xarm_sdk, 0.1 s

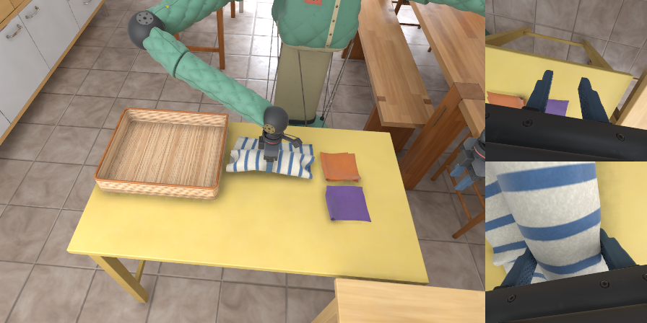R 700 -155 35, 0 0 -100, 100 0 0, 77. L 837 379 202, 0 0 -100, 100 0 0, 37. Base. Camera 1398 -185 943, -60 -6 -80, -11 99 1
right.set_servo_cartesian([700.3, -154.9, 34.5, -179.9, 0.0, 90.1])
right.set_gripper_position(595)
left.set_servo_cartesian([837.5, 379.1, 202.4, 179.9, 0.1, 90.0])
left.set_gripper_position(282)
base.move(0.0, 0.0, 0.0)

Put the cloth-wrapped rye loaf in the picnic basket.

right.set_servo_cartesian([700.2, -154.2, 72.3, -179.9, 0.1, 90.1])
right.set_gripper_position(519)
left.set_servo_cartesian([837.2, 379.2, 202.5, 179.9, 0.0, 90.0])
base.move(0.0, 0.1, 0.0)
